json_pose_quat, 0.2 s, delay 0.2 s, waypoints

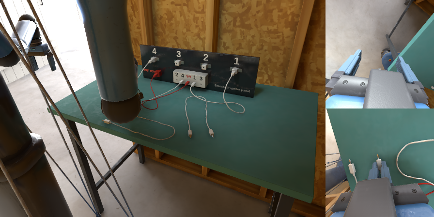R 381 -58 28, 11 33 -94, 95 -32 0, 11. L 557 407 131, 0 0 -100, 0 -100 0, 94. Base. Camera -411 -448 546, 82 21 -53, 21 -98 -7
{"right": {"position": [0.381, -0.058, 0.028], "rotation": [0.101, -0.801, -0.573, -0.143], "gripper": 0.011}, "left": {"position": [0.557, 0.407, 0.131], "rotation": [0.000, 1.000, 0.000, 0.000], "gripper": 0.094}, "base": [0.000, 0.000, 0.000]}

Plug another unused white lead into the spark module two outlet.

{"right": {"position": [0.470, -0.144, 0.075], "rotation": [0.044, -0.954, -0.245, -0.168], "gripper": 0.000}, "left": {"position": [0.557, 0.407, 0.132]}}
